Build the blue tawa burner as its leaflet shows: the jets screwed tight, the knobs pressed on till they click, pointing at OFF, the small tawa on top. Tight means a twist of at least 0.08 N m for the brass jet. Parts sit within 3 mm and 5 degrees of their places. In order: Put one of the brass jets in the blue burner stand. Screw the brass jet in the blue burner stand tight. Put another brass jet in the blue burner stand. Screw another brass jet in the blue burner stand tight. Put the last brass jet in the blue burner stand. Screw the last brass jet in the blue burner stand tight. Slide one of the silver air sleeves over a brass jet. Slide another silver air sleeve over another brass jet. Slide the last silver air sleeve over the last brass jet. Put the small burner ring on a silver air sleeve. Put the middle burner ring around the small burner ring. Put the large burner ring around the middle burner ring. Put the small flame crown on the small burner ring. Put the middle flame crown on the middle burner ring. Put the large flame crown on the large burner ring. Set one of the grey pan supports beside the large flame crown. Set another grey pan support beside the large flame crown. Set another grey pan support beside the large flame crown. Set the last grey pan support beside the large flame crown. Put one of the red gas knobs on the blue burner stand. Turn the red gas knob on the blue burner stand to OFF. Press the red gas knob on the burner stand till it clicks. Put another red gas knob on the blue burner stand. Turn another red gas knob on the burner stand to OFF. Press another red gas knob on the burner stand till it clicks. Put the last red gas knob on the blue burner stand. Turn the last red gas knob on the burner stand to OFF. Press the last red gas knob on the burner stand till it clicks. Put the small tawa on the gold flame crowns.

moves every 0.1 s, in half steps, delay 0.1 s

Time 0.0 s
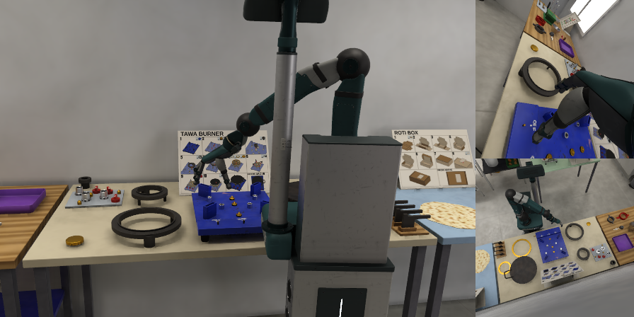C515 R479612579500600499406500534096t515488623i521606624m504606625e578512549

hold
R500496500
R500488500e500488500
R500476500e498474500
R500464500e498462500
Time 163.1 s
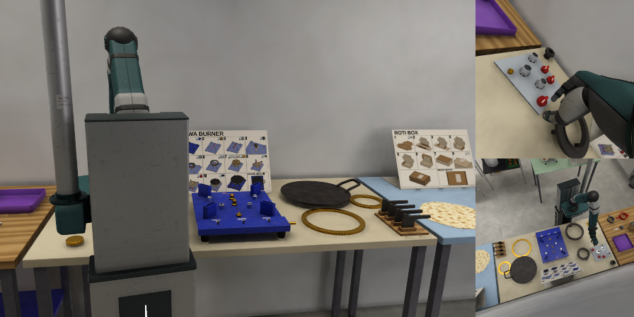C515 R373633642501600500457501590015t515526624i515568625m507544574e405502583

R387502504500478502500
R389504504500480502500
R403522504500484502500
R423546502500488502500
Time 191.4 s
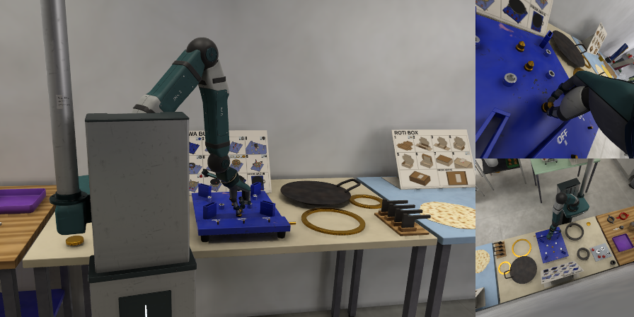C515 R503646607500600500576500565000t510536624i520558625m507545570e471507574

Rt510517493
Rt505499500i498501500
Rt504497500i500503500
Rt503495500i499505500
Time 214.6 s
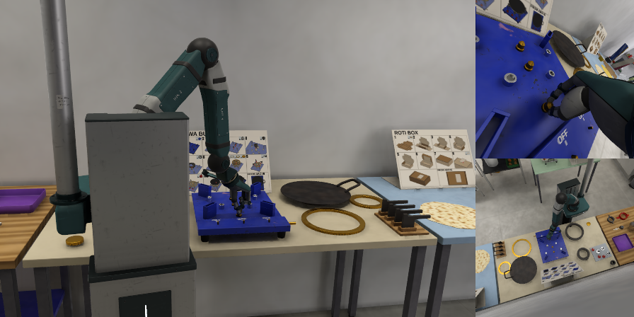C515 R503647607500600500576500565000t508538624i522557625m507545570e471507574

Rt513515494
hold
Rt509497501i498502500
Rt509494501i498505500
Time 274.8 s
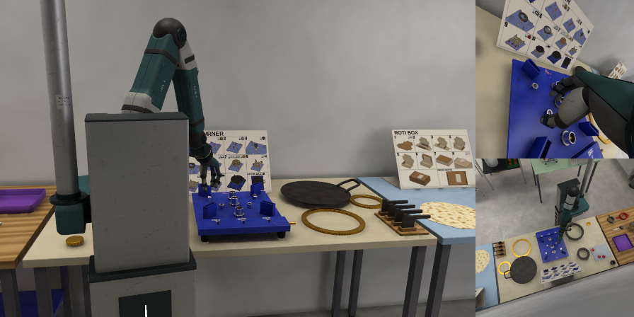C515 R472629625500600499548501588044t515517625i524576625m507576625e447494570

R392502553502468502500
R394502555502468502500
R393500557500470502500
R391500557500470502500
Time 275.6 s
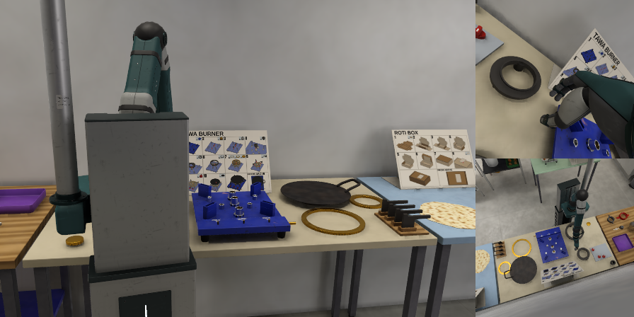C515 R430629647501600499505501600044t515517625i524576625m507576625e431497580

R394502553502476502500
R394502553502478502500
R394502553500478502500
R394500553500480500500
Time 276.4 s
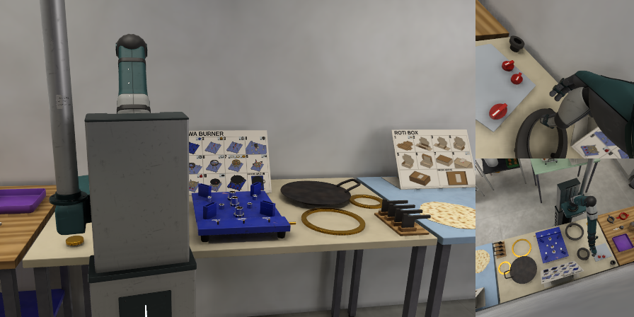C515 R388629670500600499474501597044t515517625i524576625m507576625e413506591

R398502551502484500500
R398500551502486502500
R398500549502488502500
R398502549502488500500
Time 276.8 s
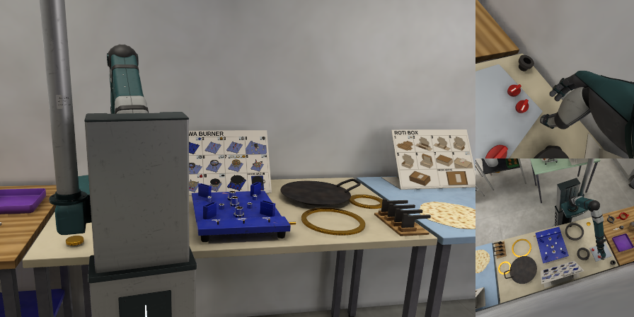C515 R364629683500600499463501593044t515517625i524576625m507576625e402516598

R400502552502488500500
R400500552502488500500
R400502552502490500500
R404508550502490502500
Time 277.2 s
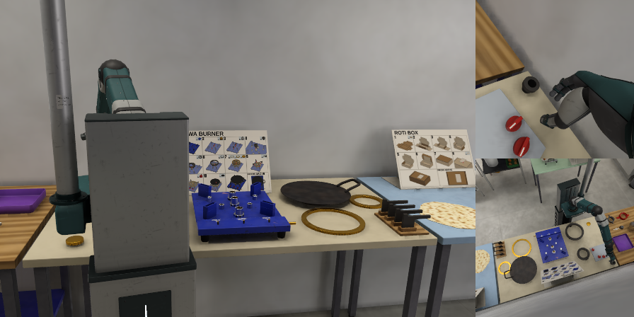C515 R345629693501600499455501590044t515517625i524576625m507576625e395526602

R415528543502492502500
R434550533500494500500
R464558520
R487552507502500502500
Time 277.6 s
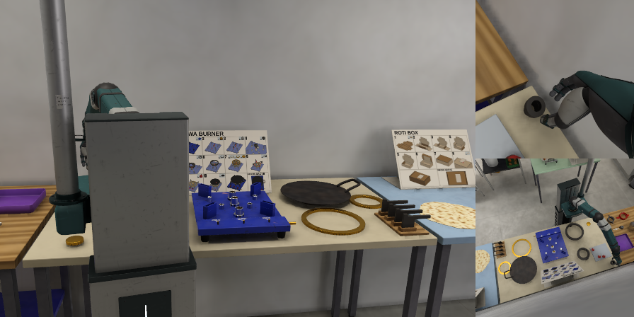C515 R329637701501600499451502587044t515517625i524576625m507576625e387546607

R498532500
hold
hold
hold
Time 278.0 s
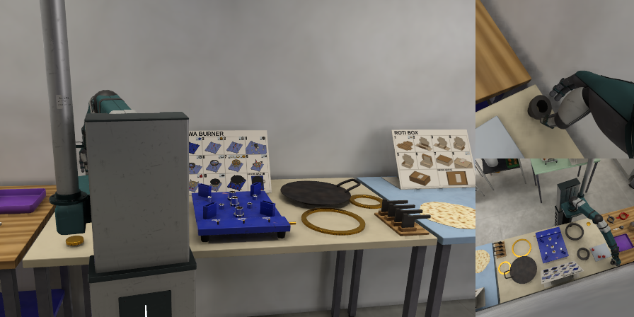C515 R328642701500600500451500587044t515517625i524576625m507576625e386552609

Rt500495500i500505500m500505500
Rt500486500i500514500m500515500
hold
hold
hold
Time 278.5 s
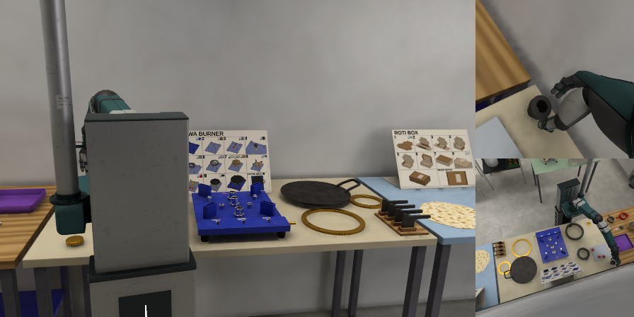C515 R329642701500600500451500587069t515505625i524589625m507589625e386552609

hold
R500504500
R492526501500498500500
R484546502
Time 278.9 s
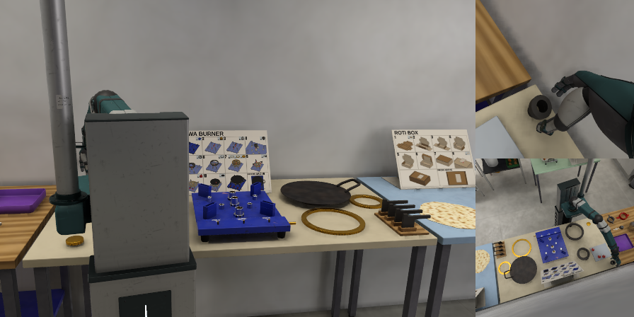C515 R328644701500600500451500587072t515503625i524590625m507591625e385554609

R486548502500498500500
R496534502
R500518500
hold
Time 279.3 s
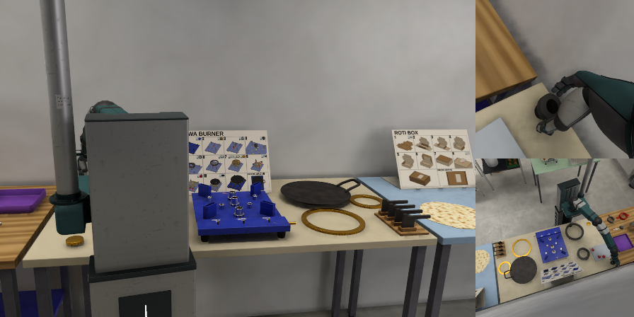C515 R326652702500600500450500586072t515503625i524590625m507591625e384562610

R500502500
hold
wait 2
Rt500504500i500494500m500495500
hold
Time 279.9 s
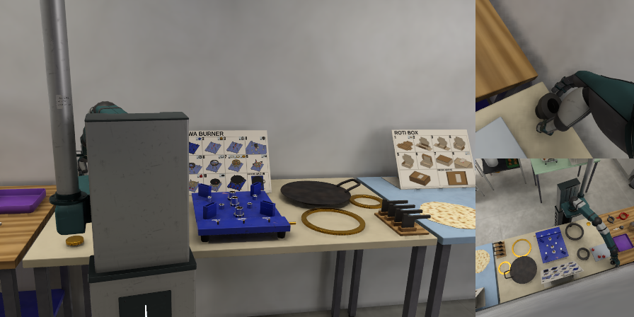C515 R326652702500600500450500587070t515504625i524589625m507590625e384562610

Rt500504500i500494500m500495500
Rt500504500i500494500m500495500
Rt500504500i500495500m500495500
Rt500504500i500495500m500495500
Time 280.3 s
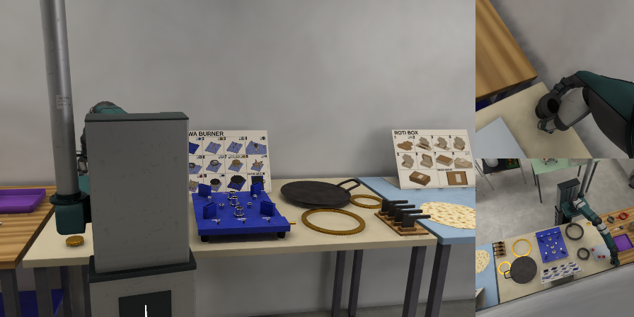C515 R326652702500600500450500587058t515509625i524581625m507583625e384562610

Rt500504500i500495500m500495500
Rt500504500i500495500m500495500
Rt500499500i500495500m500495500
Ri499500500m500495500
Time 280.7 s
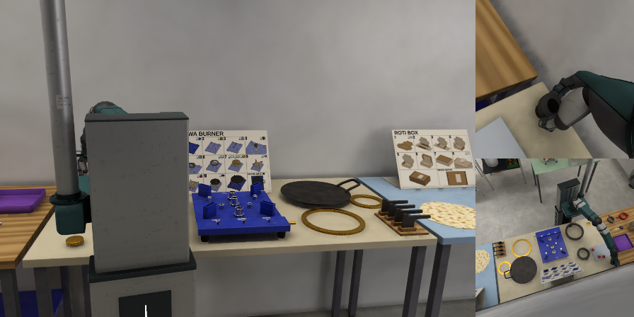C515 R326652702500600500450500587051t515510625i524576625m507577626e384562610

Rt500504500i499499500m500498500
Rt500514499i499496500m500497499
Rt501520498i499492499m499494498
Rt501520497i499491498m499492497
Rt501520497i499489498m500490497
R500474500t501520497i499489498
R500430500
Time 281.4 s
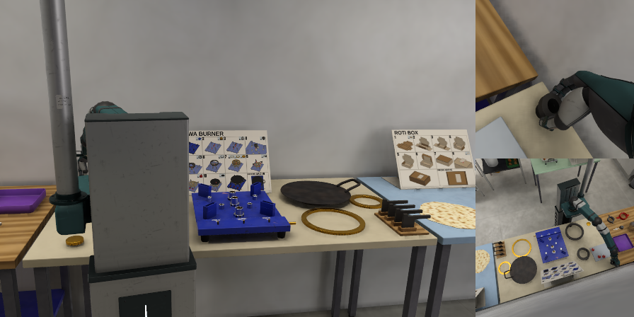C515 R326652702500600500450500587048t515513624i524576625m506576625e384562610

R508396497
R523388490500502500500
R548410483500504500500
R575444472500508500500
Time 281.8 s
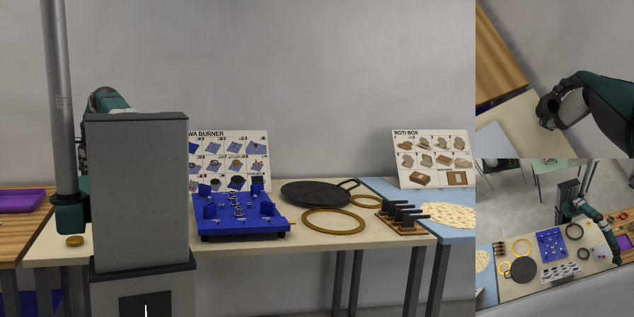C515 R329632700500600500451500587048t515513625i524575625m507576625e388541606

R596472464498510500500
R605488461498512500500
R605496461498512500500
R605498461498512498500
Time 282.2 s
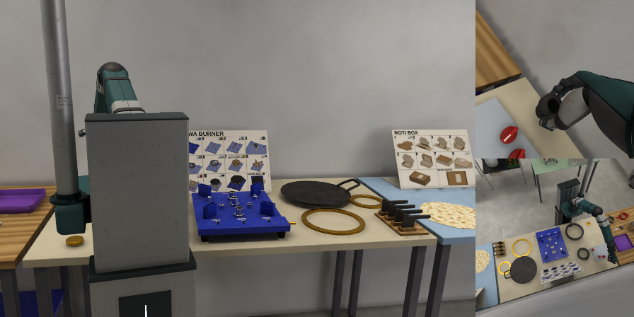C515 R349626693500600501458499591048t515513625i524575625m507576625e397523601

R607498461498514498500
R609496461498514500500
R607496463498516500500
R607498463498516500500
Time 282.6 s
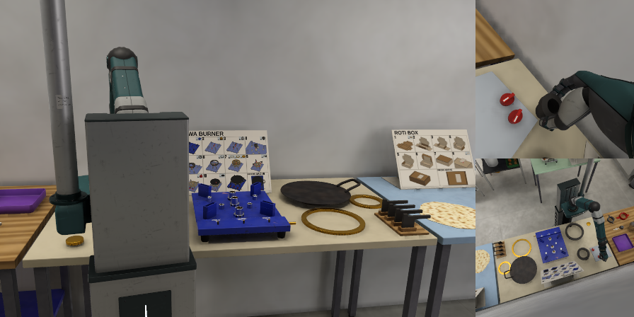C515 R369626685500600500466500594048t515513625i524575625m507576625e405515597

R609498461498516498500
R609498461500516498500
R609498461500518500500
R609498461498520500500
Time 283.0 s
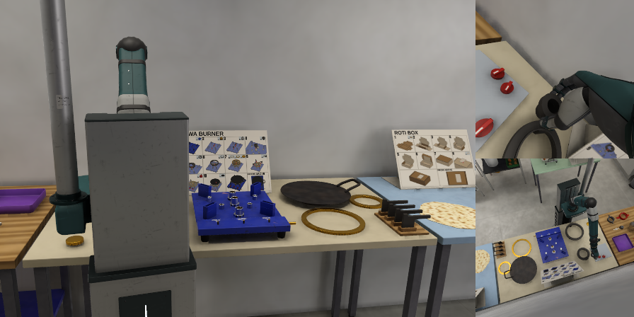C515 R391626676500600500478500597048t515513625i524575625m507576625e414507592

R609498461498520500500
R609498461500520500500
R609496461500522500500
R611496462498522500500
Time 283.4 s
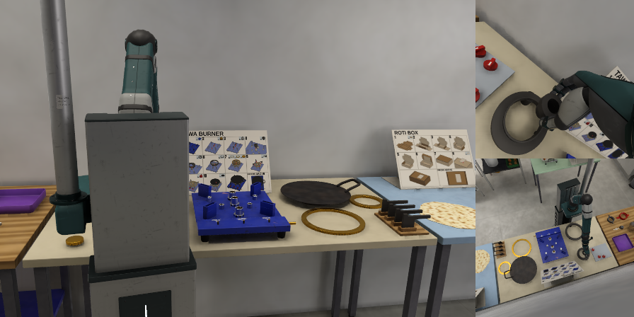C515 R416626667500600500495500600048t515513625i524575625m507576625e425501586

R611498462498524498500
R613498462498524498500
R611498462500526500500t502520497
R611496462500526500500
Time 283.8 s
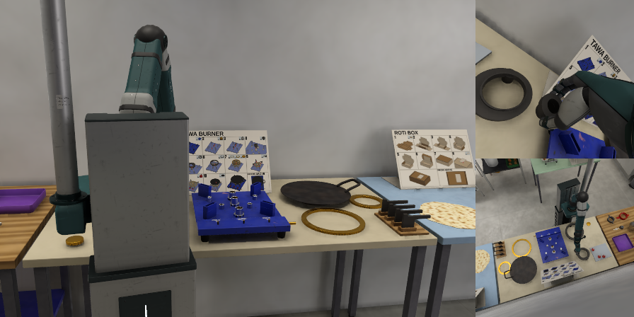C515 R438625658500600500513500599048t515513625i524575625m507576625e434498582

R611498462498526498500
R613498460498526498500
R613496460500528498500
R613496460500528498500
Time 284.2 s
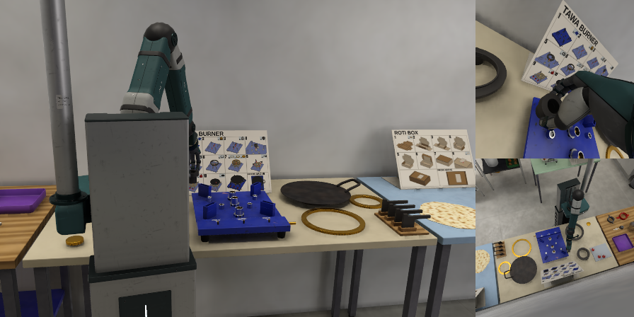C515 R460625650500600500532500595048t515513625i524575625m507576625e442497577

R613498460500528498500
R613498460498526500500
R611498460498526500500
R609500459500526498500
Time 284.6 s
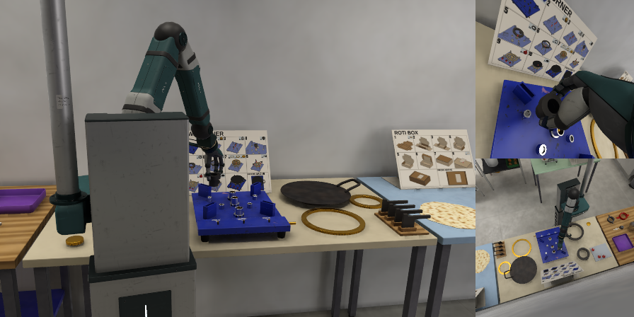C515 R480625642499600500548500588048t515513625i524575625m507576625e448497575

R590510465500520498500
R559526478500512498500
R532528487500506500500
hold
